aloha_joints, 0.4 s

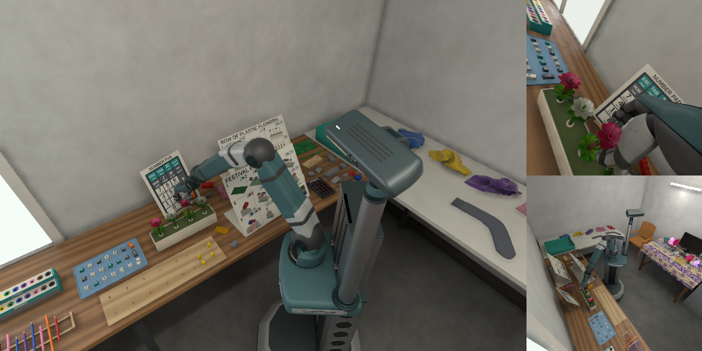R joints 28 27 106 11 0, 585 -264 175, 0 0 -100, 88 -47 0, 47, tips 15 15 124, 24 78 126, 6 77 126. Torso joints 625. Base. Camera 151 690 1192, 6 -75 -66, -100 -6 -3
[0.492, 0.468, 1.841, 0.186, -0.004, 0.49, 0.015, 0.015, 0.124, 0.024, 0.078, 0.126, 0.006, 0.077, 0.126, 0.625, 0.000, 0.000, 0.000]

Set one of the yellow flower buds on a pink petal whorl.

[0.492, 0.503, 1.867, 0.124, -0.004, 0.49, 0.015, 0.015, 0.124, 0.024, 0.078, 0.126, 0.006, 0.077, 0.126, 0.625, 0.000, 0.000, 0.000]
